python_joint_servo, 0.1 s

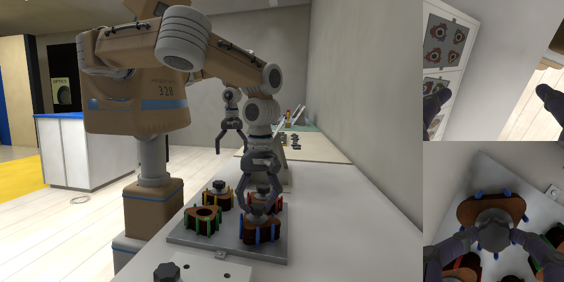R joints 91 25 -109 81 -71 3 -62, 434 -242 90, 0 0 -100, -88 -48 0, 32, tips 0 -23 145, 0 25 146. L joints 106 21 -118 130 -64 -3 -142, 277 184 136, 0 0 -100, -92 -40 0, 102, tips 0 60 146, 0 -59 147. Torso joints 615. Base. Camera 484 -810 352, -28 94 -17, 96 29 0
right.servo_j([1.582, 0.432, -1.909, 1.416, -1.240, 0.055, -1.074])
right.gripper.move(0.032)
right.move_thumb(0.000, -0.023, 0.145)
right.move_index(0.000, 0.025, 0.146)
left.servo_j([1.848, 0.373, -2.060, 2.267, -1.111, -0.047, -2.482])
left.gripper.move(0.102)
left.move_thumb(0.000, 0.060, 0.146)
left.move_index(0.000, -0.059, 0.147)
torso.move(0.615)
base.move(0.000, 0.000, 0.000)

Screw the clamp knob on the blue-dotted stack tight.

right.servo_j([1.574, 0.436, -1.892, 1.418, -1.251, 0.046, -0.578])
right.gripper.move(0.017)
right.move_thumb(0.000, -0.001, 0.136)
right.move_index(0.000, -0.008, 0.132)
left.servo_j([1.847, 0.373, -2.060, 2.266, -1.111, -0.047, -2.483])
left.move_index(0.000, -0.060, 0.147)
